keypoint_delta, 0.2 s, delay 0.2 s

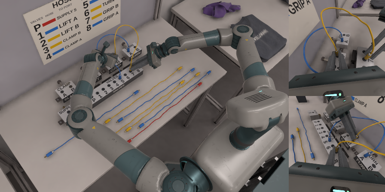R 34 1113 834, -75 66 -9, -12 0 99, 13. L -70 1113 905, 33 66 68, 90 0 -44, 13. Base. Camera 2038, 8 86 50, 100 -9 0

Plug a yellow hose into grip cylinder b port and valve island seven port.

R500520500498500512501500487 L500520499488500506510500495 B500500500
